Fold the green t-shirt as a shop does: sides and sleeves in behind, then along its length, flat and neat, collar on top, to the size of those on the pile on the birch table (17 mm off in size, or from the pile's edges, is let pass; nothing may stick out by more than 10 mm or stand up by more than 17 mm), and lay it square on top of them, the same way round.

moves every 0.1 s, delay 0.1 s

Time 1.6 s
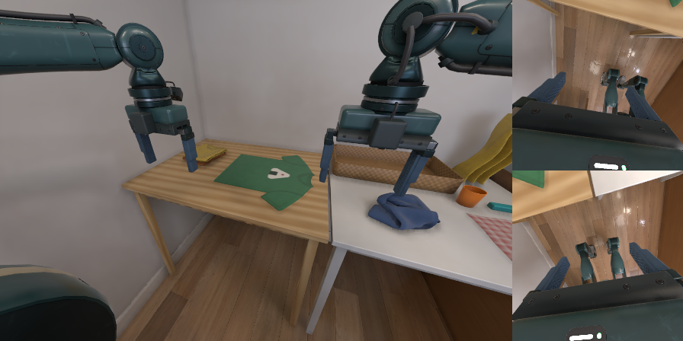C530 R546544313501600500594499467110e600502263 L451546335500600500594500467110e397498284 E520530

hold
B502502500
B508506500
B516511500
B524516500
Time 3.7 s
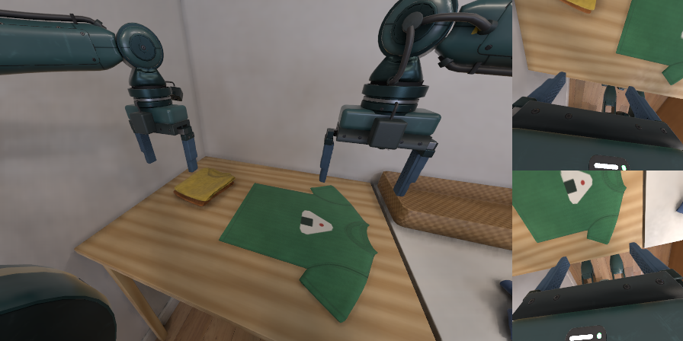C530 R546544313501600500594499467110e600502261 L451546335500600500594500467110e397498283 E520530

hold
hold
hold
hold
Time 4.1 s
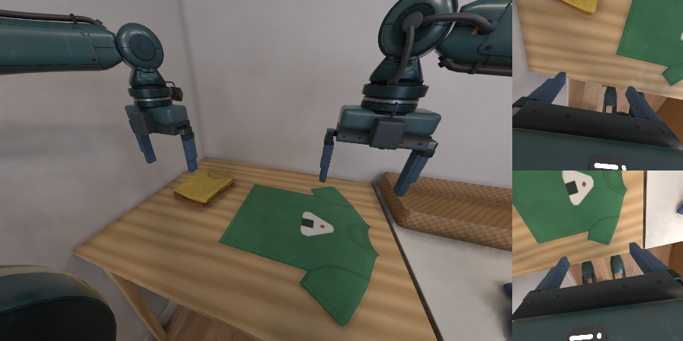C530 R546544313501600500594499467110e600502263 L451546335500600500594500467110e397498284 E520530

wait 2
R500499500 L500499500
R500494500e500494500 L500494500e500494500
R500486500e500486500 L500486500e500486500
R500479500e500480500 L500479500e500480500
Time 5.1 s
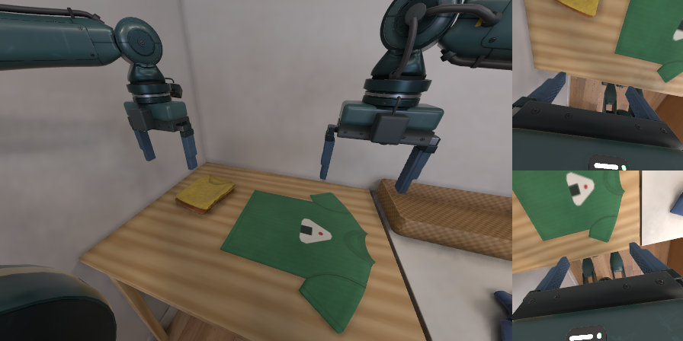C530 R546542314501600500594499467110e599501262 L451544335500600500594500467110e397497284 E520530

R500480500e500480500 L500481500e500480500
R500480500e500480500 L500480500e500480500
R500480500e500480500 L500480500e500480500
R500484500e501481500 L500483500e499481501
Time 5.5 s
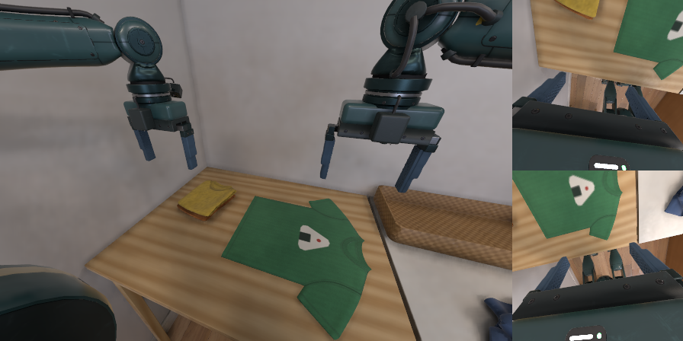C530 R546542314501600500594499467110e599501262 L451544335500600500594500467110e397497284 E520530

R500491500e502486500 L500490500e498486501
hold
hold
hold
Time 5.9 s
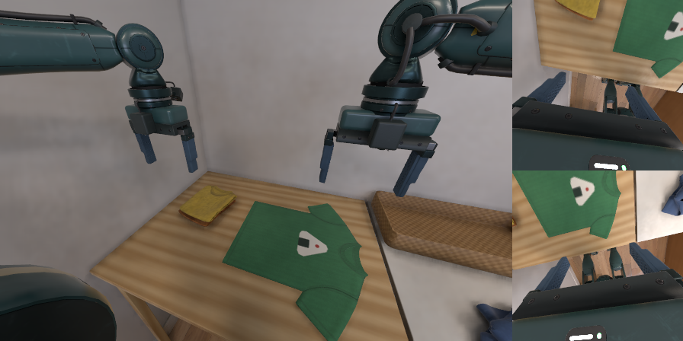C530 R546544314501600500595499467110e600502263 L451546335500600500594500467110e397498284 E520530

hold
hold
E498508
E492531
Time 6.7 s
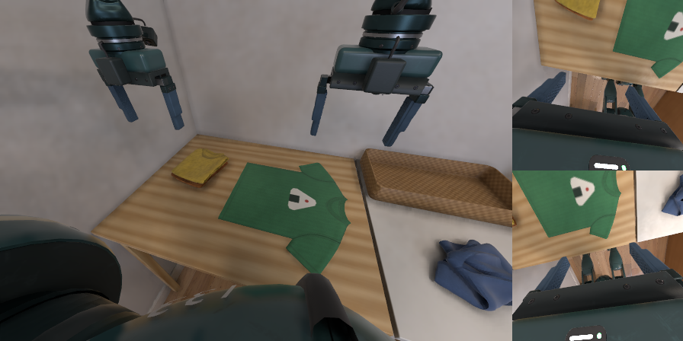C544 R540539318501600500596499473110e597496271 L444540334500600500596500473110e394492280 E517544

hold
hold
hold
hold
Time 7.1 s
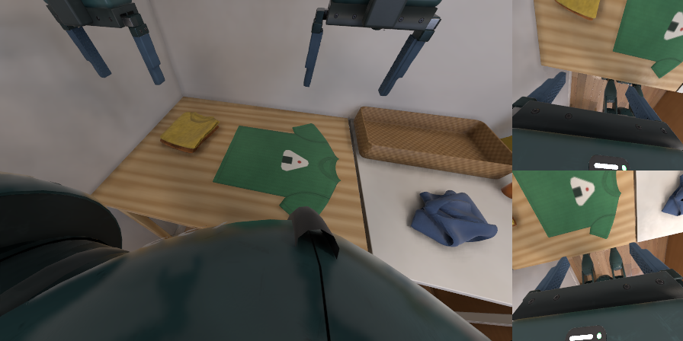C553 R537536322501600500597499477110e596493276 L440537334500600500597500477110e392489277 E514553

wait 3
L499500500
L496501500500499500500
L492503499500497499500
L488505498499496498500e492506494
L484507497498495498500e490507492
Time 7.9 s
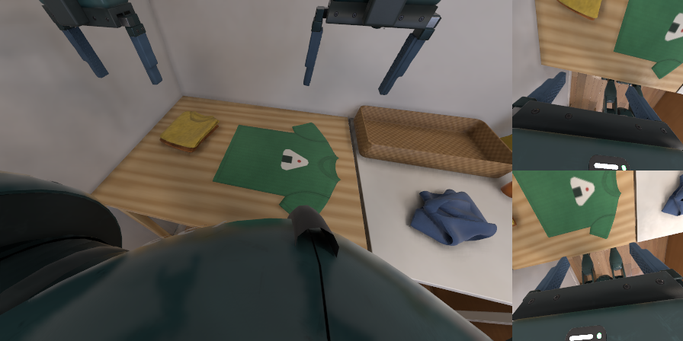C553 R537536322501600500597499477110e596493276 L439538333501600500598499479110e390491276 E514553

L481509496498494498500e488511491
L479513495498493497500e485516490
L478516494497492496500e484519489
L479520493496492495500e483523490
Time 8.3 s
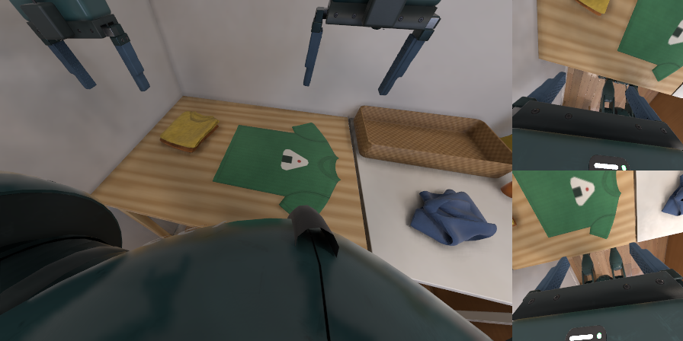C553 R537536322501600500597499477110e596493276 L431542332505600498599495488110e385496272 E514553

L480524492495493494500e483527490
L484528490494494494500e484530492
L489531489494495494500e485533494
L495534489493496493500e487536497
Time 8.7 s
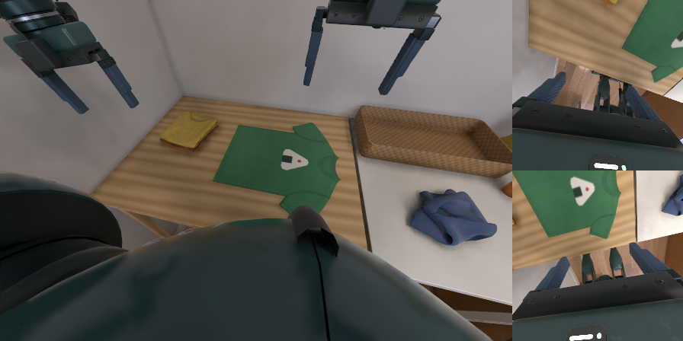C553 R537536322501600500597499477110e596493276 L422552328515599491599485499110e377507268 E514553

L503537488492498492500e490539501
L511539488491500492500e493543506
L518538488491503493500e497543512
L525536489492506494500
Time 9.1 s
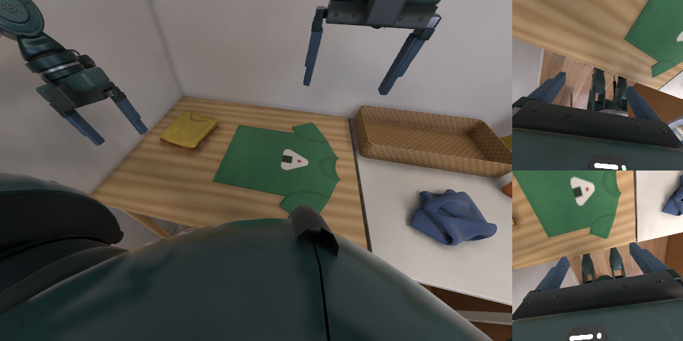C553 R537536322501600500597499477110e596493276 L423569323527594481596473505110e373525268 E514553

L532534489493509494500e505540521
L536532491494512494500e510537524
L538529496497516495500e515533529
L538528502502520495500e519529531
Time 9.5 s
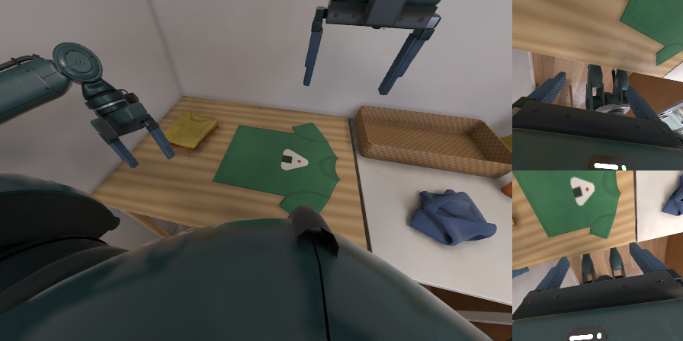C553 R537536322501600500597499477110e596493276 L437584319532589467593465495110e375543277 E514553

L538528509507525493500e521521532
L536529516511529493500e523515532
L532529522514532493500e524510531
L527527525516533494500e523507527
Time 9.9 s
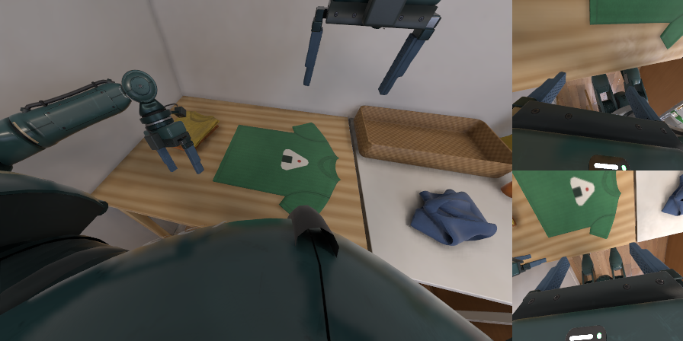C553 R537536322501600500597499477110e596493276 L453596323526589463581459459110e384553291 E514553

L521524527516532495500e522503524
L517521527515531496500e520499521
L515518526515529498500e518498518
L513516525514528500500e517498516
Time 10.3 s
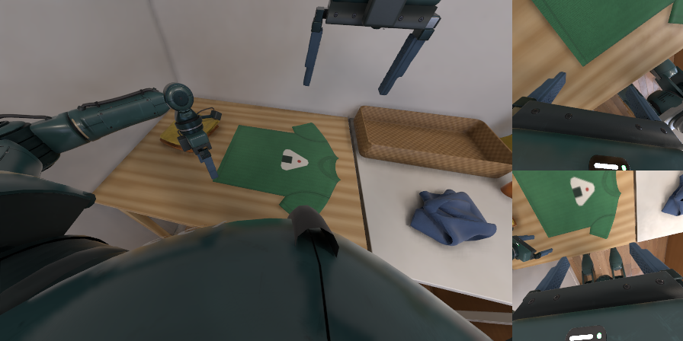C553 R537536322501600500597499477110e596493276 L463607334517595474547469418110e394554303 E514553

L510513523513526501500e516495515
L508511522511524501500e514493513
L507508520510522502500e513495511
L506506518509520503500e512497509
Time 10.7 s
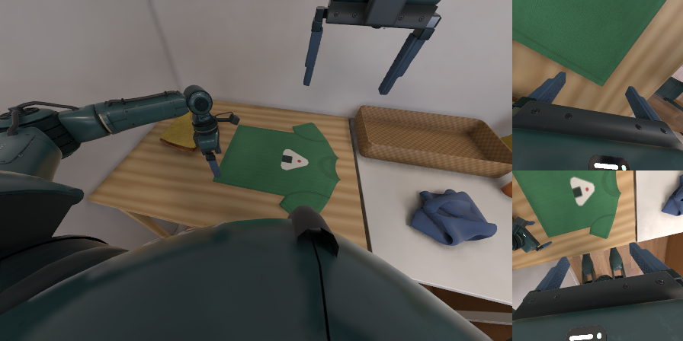C553 R537536322501600500597499477110e596493276 L468613345508599487510486401110e401552310 E514553

L505505516508517503500e510495508
L504504513506513502500e508496506
L502502510504510502500e506498504
L502501506503507502500e504497503
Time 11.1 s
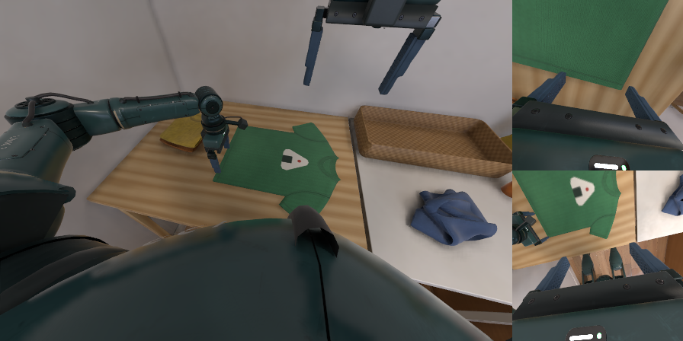C553 R537536322501600500597499477110e596493276 L470615352502600497484498401110e406551313 E514553

L501501503
L500500501501501500500
hold
hold
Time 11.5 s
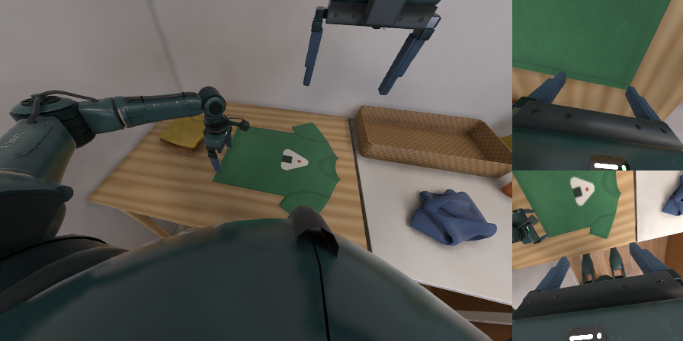C553 R537536322501600500597499477110e596493276 L470616354500600500478500403110e407550314 E514553

hold
R499500500
R497502500499501502500
R493504499499502504500
R490506499498503507500e503503501
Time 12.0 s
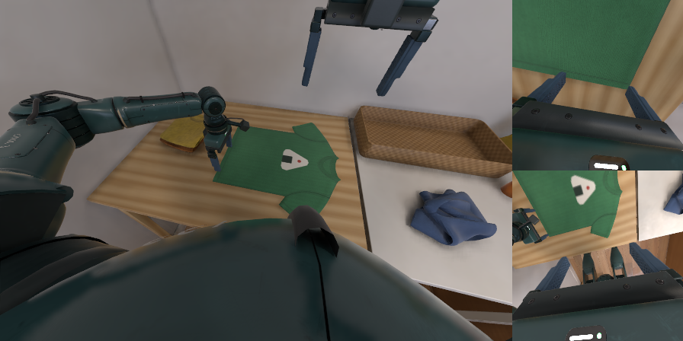C553 R536536322499600499597501476110e596494277 L470616354500600500478500403110e407550314 E514553

R485508498497504510500e503504501
R481510498496506512500e503506502
R477511498495508514500e504508503
R474509497494509517500e506510503
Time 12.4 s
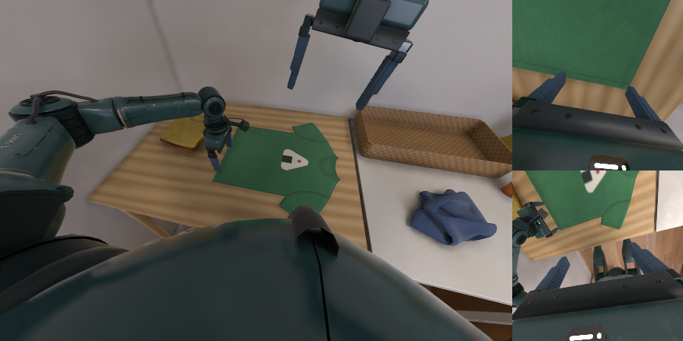C553 R528540321483598495594514468110e597496277 L470616354500600500478500403110e407550314 E514553

R471507497492511519500e506511503
R468505499491513521500e506512503
R467502501490515522500e508514503
R467498504488517524500e509515503
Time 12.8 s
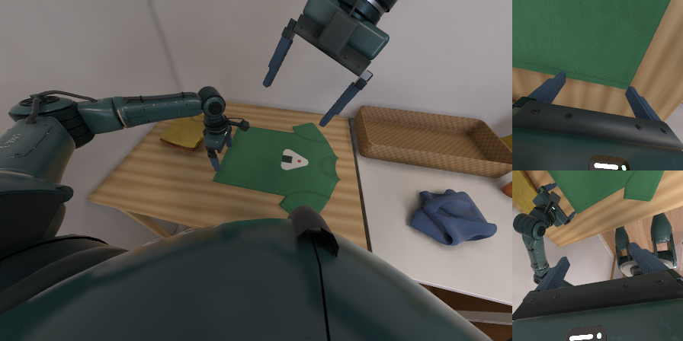C553 R515543320454588489579535449110e599500279 L470616354500600500478500403110e407550314 E514553

R468494507486520525500e509516502
R471491511484522526500e509517502
R474488516482524527500e510518501
R480487522480527527500e510519501
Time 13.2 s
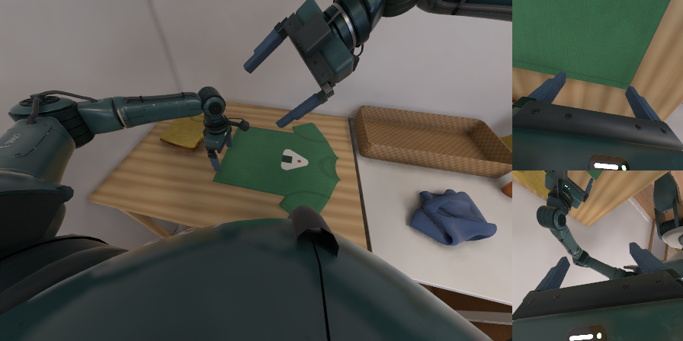C553 R501540323422562491543543421110e602507280 L470616354500600500478500403110e407550314 E514553

R487489528477529526500e510521501
R495491535474530526500e510521500
R503496540472532525500e509520499
R512504543471533524500e510522498
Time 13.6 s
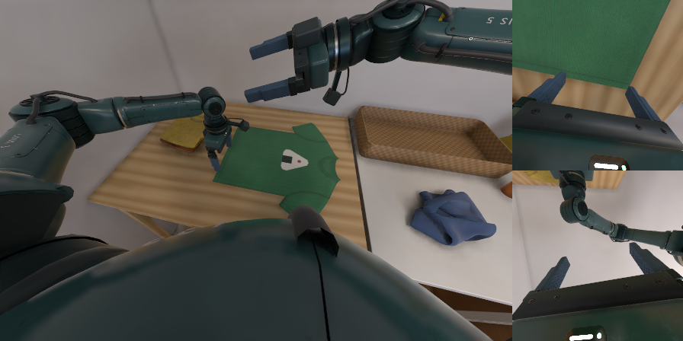C553 R496536336405528514490515402110e607515281 L470616354500600500478500403110e407550314 E514553

R522513545470534523500e510522497
R531524545468536522500
R538536541467536520500
R544547534467536518500 L500500500
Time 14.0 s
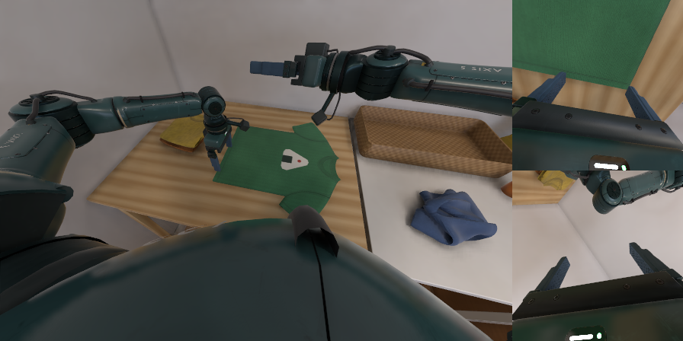C553 R506543356417514553446460426110e610524280 L470616354500600500478500403110e407550314 E514553

R549557526467536516500
R552564515467536513500e506520495
R553570503467536510500e507519494
R553573490467535508500e507517493
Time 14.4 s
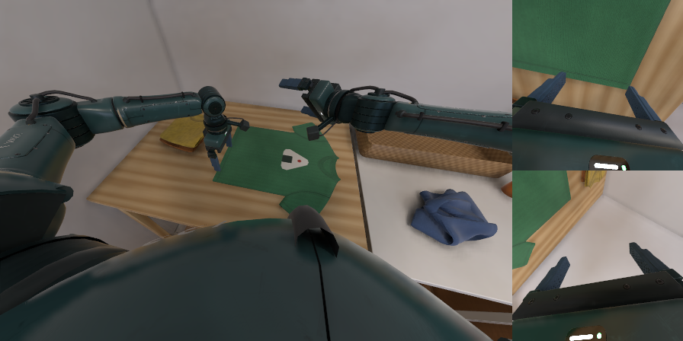C553 R528569365450534579435424492110e614533277 L470615354500600500478500403110e407550314 E514553

R552571480468535506500e506517493
R551564477469535505500e503517495
R546550479471533505500e500513498
R539537481473530505500e499510500
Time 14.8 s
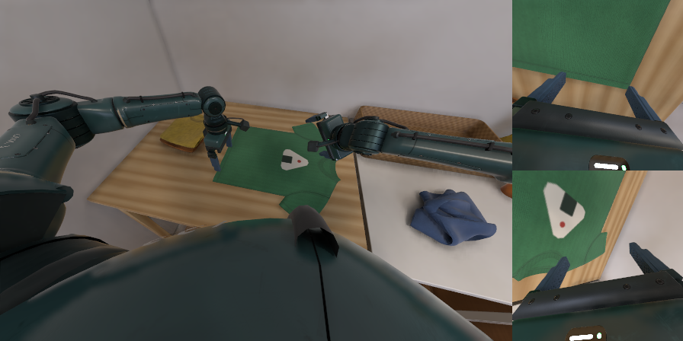C553 R551599358486569571457431558110e617542274 L470616354500600500478500403110e407550314 E514553

R531527480475527505500e498509501
R524522478477524505500e498508501
R517518476478520505500e497507502
R512515475479517505500e498507501
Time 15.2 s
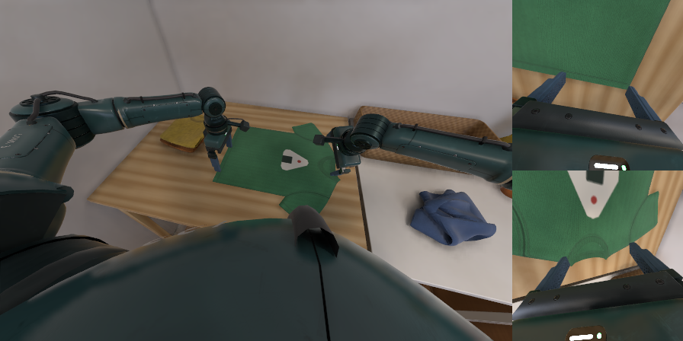C553 R564611348503590543491457590110e616546274 L470616354500600500478500403110e407550314 E514553

R507511476481515505500e498506501
R504507478483512504500e498505501
R502505480485509504500
R501503483488508503500
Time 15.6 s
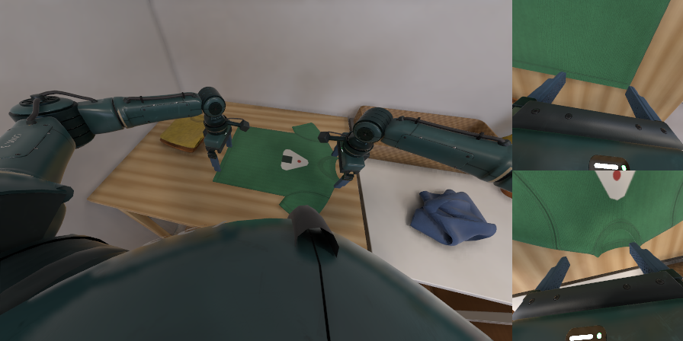C553 R567615338503599515513485598110e615549274 L470616354500600500478500403110e407550314 E514553

R500502486490506503500
R500501489492504502500
R500501493495503501500
hold
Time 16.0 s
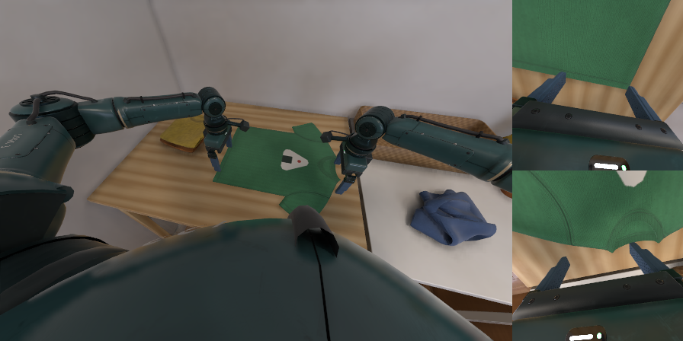C553 R567616332500600501522499598110e615549274 L470616354500600500478500403110e407550314 E514553

hold
R500500500
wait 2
R500502500500500500460 L500502499500500500460
R499504500500500500460 L500504499500500500460
R497506499500500500460 L499506499499500500460
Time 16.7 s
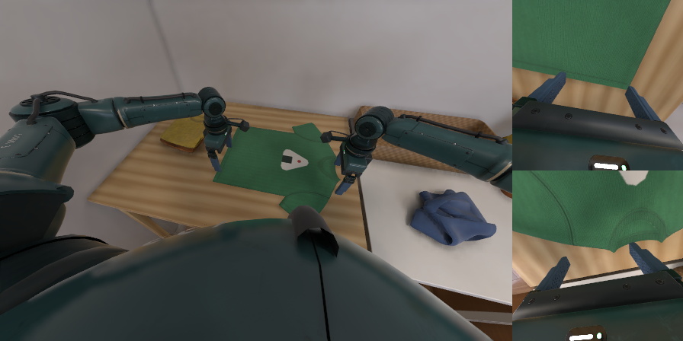C553 R567616332500600500522500597105e615550274 L470616354500600500478500403105e407550314 E514553

R496508499500500500460 L498507498499500500460
R496509499500500500463 L499508497500500500463
R496510500 L499509498
R496510500 L498509498
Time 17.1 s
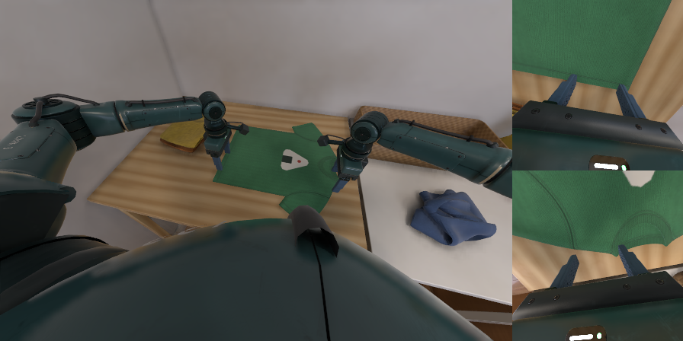C553 R565620331500600500522500597069e614551275 L470619353500600500478500403069e407552314 E514553

R496510499 L498509498
R496509499 L499508498
R497508499 L499507498
R498507499 L499506498
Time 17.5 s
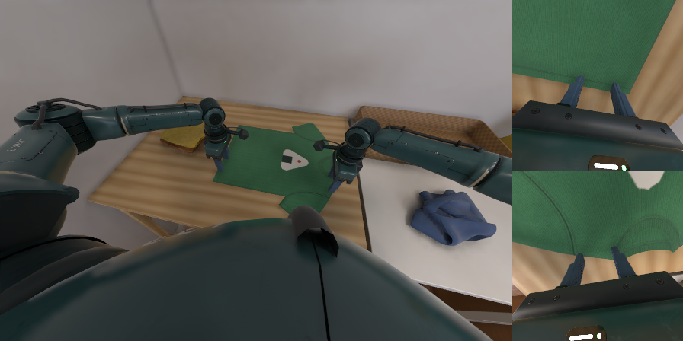C553 R564624331500600500522500597050e613554276 L469623352500600500478500403050e407553313 E514553

R498505499499500501500 L499505499
R499503500
R500501501500500500500 L500501500
R500500500
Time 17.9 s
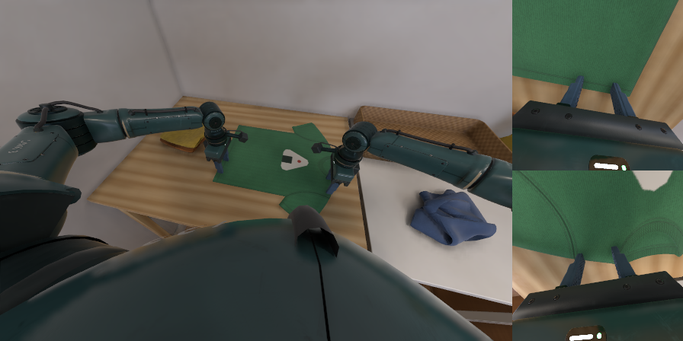C553 R563626331499600499522501597050e612555276 L469625352500600500478500403050e407554313 E514553

hold
hold
hold
L500501500
R500502500 L500502500
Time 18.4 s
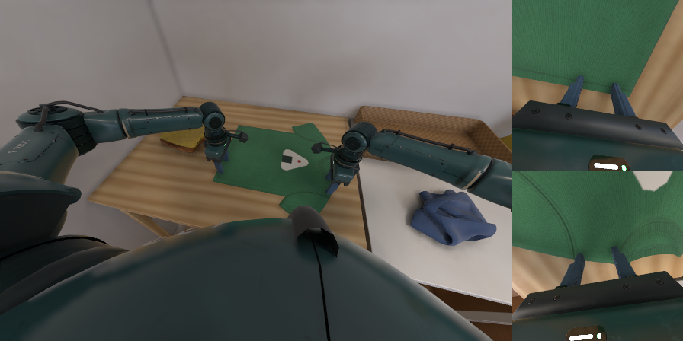C553 R563626331500600500522500597050e612555276 L469625352500600500478500403050e407554313 E514553

R500504500 L500503500
R500504500 L500503500
R500503500 L500504500
R500503500 L500504500
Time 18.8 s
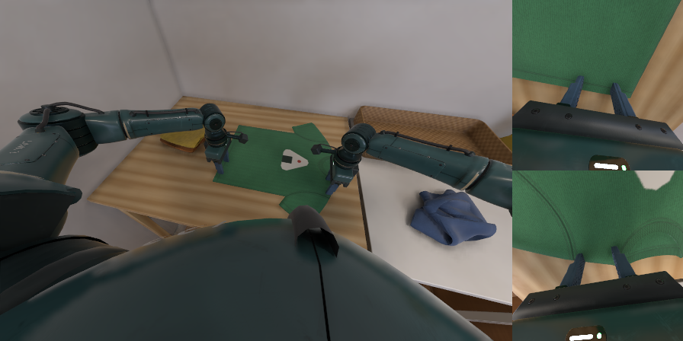C553 R563628331500600500522501597050e612555276 L469627352500600500478500403050e407554313 E514553

R500504500 L500503500
R499504500 L500504500
R500504500
hold
hold
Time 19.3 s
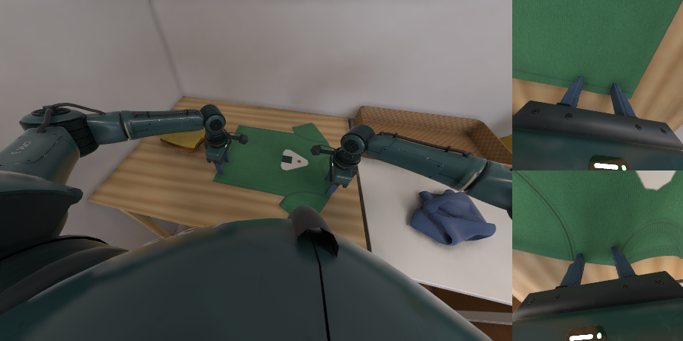C553 R563628331500600500522500597050e612556276 L469627352500600500478500402050e407555313 E514553

hold
L500503500
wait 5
R500503500499500500494 L500503500499500500493
hold
hold
R499504499 L500503499500500500500
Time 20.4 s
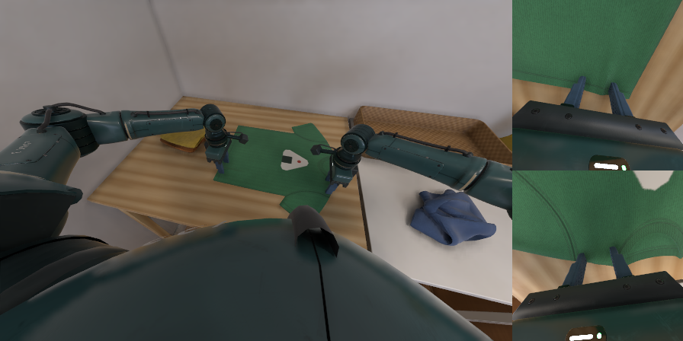C553 R563628331500600500522500597044e612556276 L469627352500600500478500402043e407555313 E514553

R499504499500500500495 L500504499500500500496
hold
L499503499
hold
R500504499499500500494 L499504500499500500494
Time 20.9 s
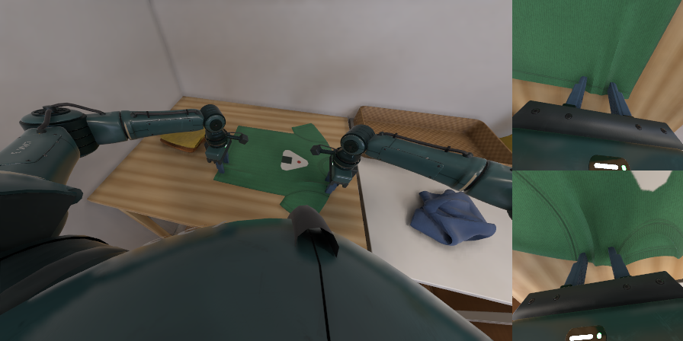C553 R563628332500600501522499597039e612556276 L469627352500600500478500402039e407555313 E514553

hold
hold
hold
R500503499499500500495 L499503499500500500495
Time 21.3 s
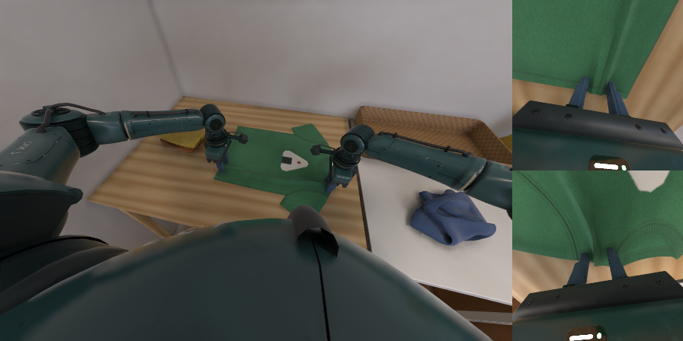C553 R563628332500600501522499597034e612556276 L469627352500600500478500402034e407555313 E514553

hold
R500504499 L500504500
hold
R500504499499500500495 L499504499499500501495
hold
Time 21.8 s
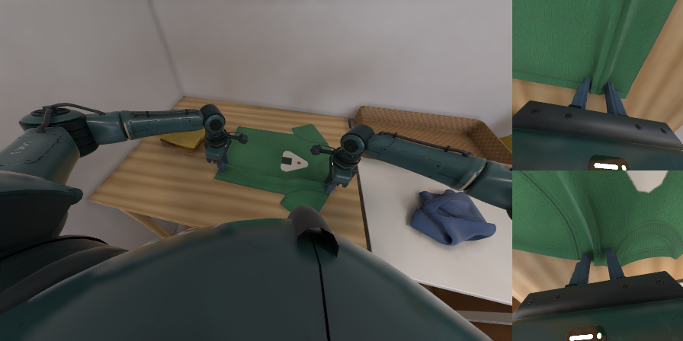C553 R563628332500600501522499597029e612556276 L469627352501600500478500402029e407555313 E514553

L499503500
L499503500500500500500
R500504498499500500494 L500504500500500500494
hold
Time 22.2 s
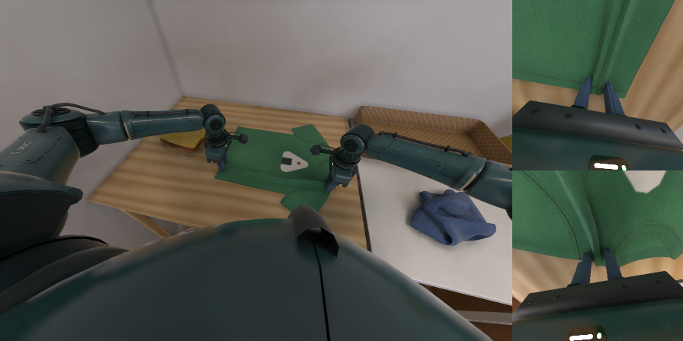C553 R563628332500600500522500597020e612556276 L469627352500600500478500402020e407555313 E514553

hold
R500504499 L499503499
R500504499499500500495 L499503499500500500495
hold
hold
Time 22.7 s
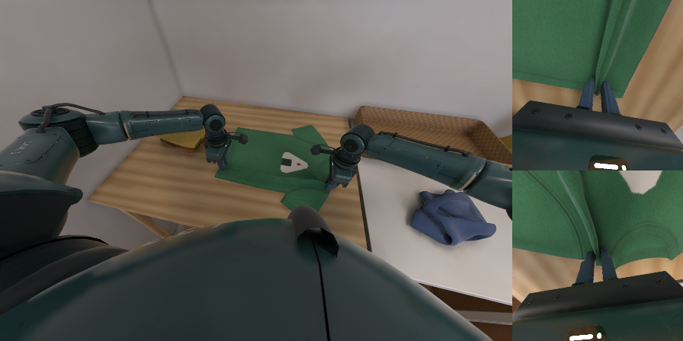C553 R563628332500600500522500597014e612556276 L469627352500600500478500402014e407555313 E514553

L500504500
R500504499499500500495 L500504500499500500495
hold
hold
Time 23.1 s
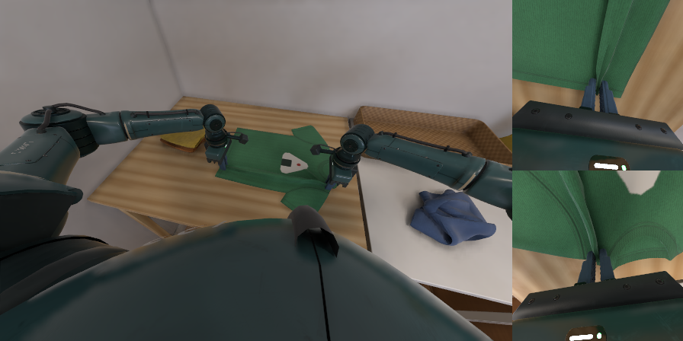C553 R563628332500600500522500597010e612556276 L469627352501600500478500402009e407555313 E514553

L499503500
R500504499500500500497 L499503500500500501497
hold
hold
L499504500
